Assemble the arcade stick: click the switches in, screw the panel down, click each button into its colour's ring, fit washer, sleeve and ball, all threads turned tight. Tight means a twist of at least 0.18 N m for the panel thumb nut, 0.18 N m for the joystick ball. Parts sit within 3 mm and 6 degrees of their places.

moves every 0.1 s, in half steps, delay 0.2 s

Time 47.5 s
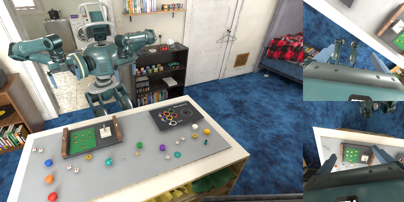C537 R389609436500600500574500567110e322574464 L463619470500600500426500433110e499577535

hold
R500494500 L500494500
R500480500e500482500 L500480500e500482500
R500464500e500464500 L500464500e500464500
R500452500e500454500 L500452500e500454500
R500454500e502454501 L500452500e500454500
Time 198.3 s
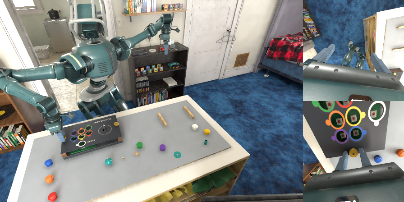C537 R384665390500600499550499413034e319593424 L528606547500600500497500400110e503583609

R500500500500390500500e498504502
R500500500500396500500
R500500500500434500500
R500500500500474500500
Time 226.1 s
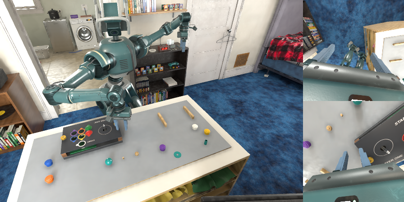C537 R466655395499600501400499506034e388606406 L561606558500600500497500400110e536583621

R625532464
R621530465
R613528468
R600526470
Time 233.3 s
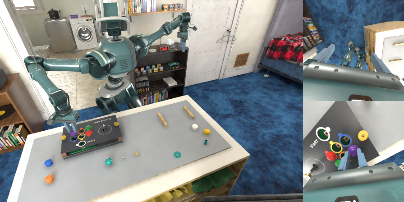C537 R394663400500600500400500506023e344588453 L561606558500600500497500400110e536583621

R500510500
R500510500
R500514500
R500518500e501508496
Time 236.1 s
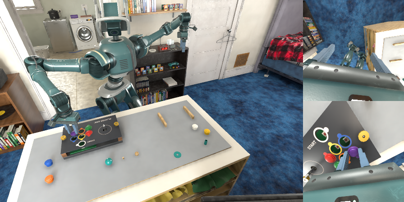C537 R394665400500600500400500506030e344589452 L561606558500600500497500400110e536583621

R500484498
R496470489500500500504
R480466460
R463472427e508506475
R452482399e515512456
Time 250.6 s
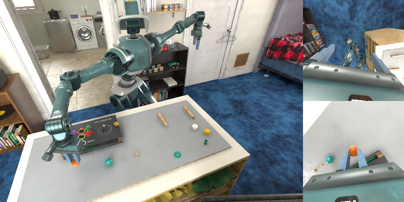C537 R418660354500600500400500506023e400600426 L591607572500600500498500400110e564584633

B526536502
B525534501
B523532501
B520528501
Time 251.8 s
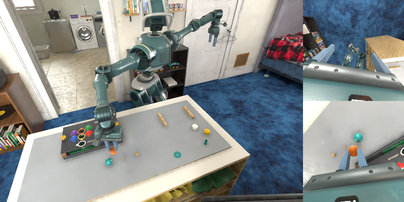C537 R455660368500600500400500505023e438600441 L626607587500600499499499400110e600584650

hold
hold
hold
R488496508
R472492519
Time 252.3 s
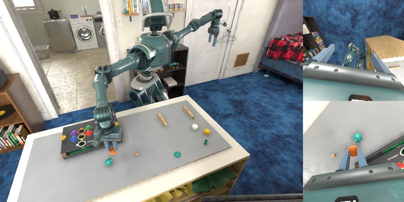C537 R454660368500600500400500505023e438600441 L625607587500600500499500400110e600584650

R449484536
R430478550
R407476565
R394478572e433476577
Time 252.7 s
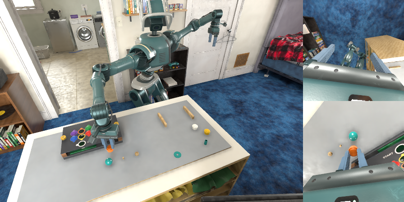C537 R449659372500600500400500505023e433598445 L625607587500600500499500400110e600584650

R389484578e439480580
R389490578e447484582
R394500572e458488576
R405508566e466498565
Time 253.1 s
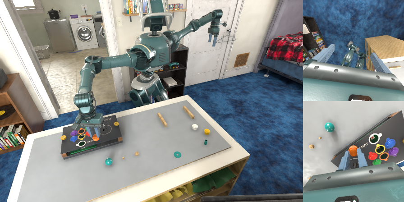C537 R431655384500600500400500505023e419592461 L625607587500600500499500400110e600584650

R421514555
R437516544
R463520526
R484522511
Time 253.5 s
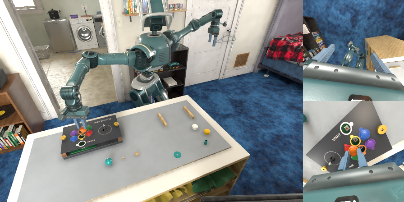C537 R410655399500600500400500505023e411591475 L625606587500600500499500400110e600583650

R496516501
hold
hold
hold
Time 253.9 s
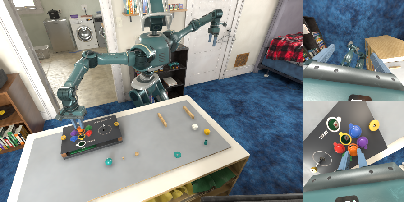C537 R403660404500600500400500505023e410592478 L625607587500600500499500400110e600583650

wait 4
R504502503
R504504503
R502508502
R500510500
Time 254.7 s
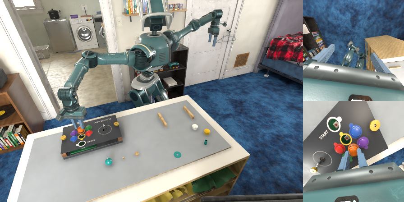C537 R403660404500600500400500505023e410592478 L625607587500600500499500400110e600583650

R500512500
R500512500
R500512500
R500512500
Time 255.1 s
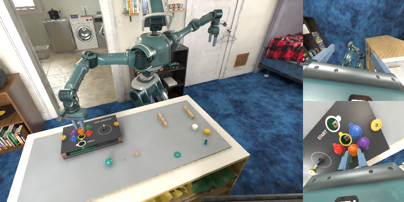C537 R403662404500600500400500505023e410592478 L625607587500600500499500400110e600583650

R500510500
R500510500
R500510500
R500512500
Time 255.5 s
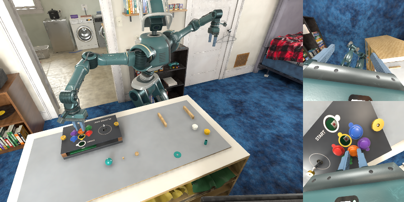C537 R403664404500600500400500505023e410593477 L625607587500600500499500400110e600583650

R500514500
R500520500
R500524500
R500526500
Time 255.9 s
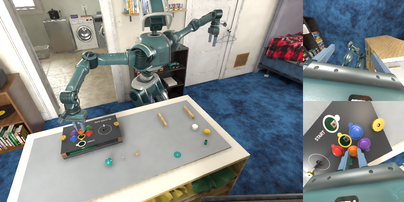C537 R403665404500600500400500505023e410594477 L626607588500600499499499400110e600583650

R500530502
R500536502e499520496
R500540502
R497506495500500500500
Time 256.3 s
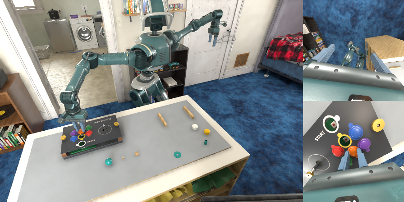C537 R403665404500600499400500505023e410594477 L626607588500600499499499400110e600583650

R498506498502500500500 L495496493
hold
R498506498500500500500
hold
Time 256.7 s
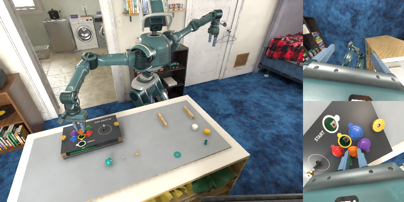C537 R403665404500600500400500505023e410594477 L625607587500600500498500400110e600584650

hold
R498502498
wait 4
R500500500500500500500
hold
hold
hold
R500500500500500500510
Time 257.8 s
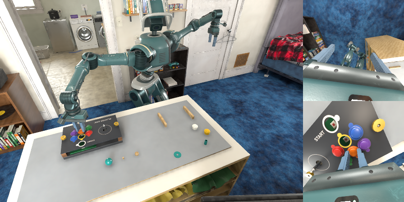C537 R403665404500600500400500505023e410594477 L625607587500600500499500400110e600584650

R500500500500500500507
hold
R498502500
R498496500
R502480500
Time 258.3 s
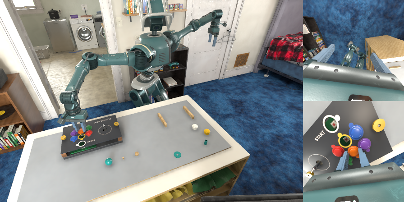C537 R403665404500600500400500505030e410594477 L625607587500600500499500400110e600584650

R516462503500500500504
R550452507
R586452507
R614454510e503474505
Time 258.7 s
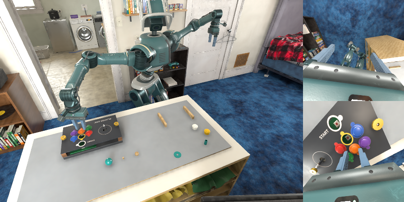C537 R405660404500600500400500505034e410592478 L625607587500600500499500400110e600584650

R628462513e505482497
R634478512e509488483
R638496513e514494470
R640508513502500498500e518502456
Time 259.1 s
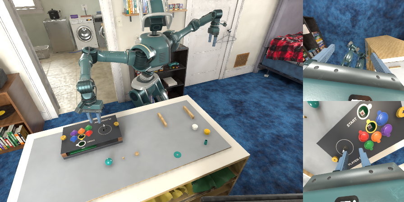C537 R429651406499600500400499505034e410587479 L625607587500600500499500400110e600584650

R640514513
R638518513
R638520515
R638520515
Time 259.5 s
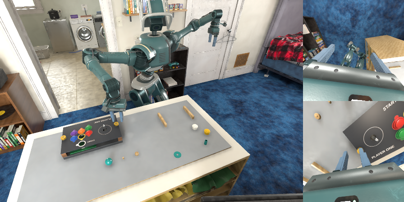C537 R455652408499600500400499505034e414586471 L625607587500600500499500400110e600584650

R638520513e553534420
R636520512e564548416
R636520512
R636520512
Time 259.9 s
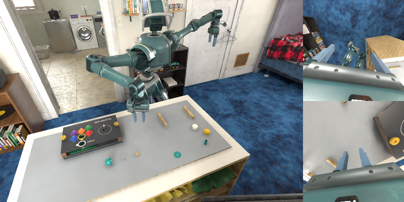C537 R484656411499600500400499505034e424590455 L625607587500600500499500400110e600584650

R638520513
R638520513
R636520512
R636520512
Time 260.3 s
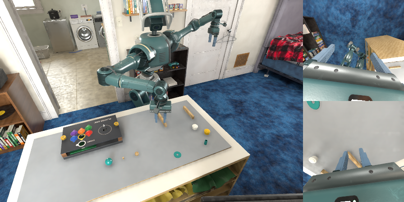C537 R516661414499600500400500505034e442601438 L625607587500600500499500400110e600583650

R634520512500500498500
R630518511
R618516511
R596516509
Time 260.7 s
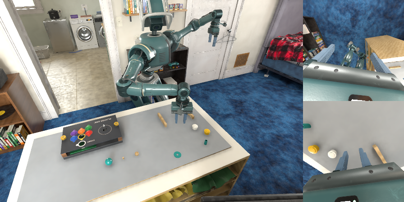C537 R545665417500600500400500505034e467612429 L625607587500600500499500400110e600583650

R570516506
R538520503
R516522501
R502514500500500500500
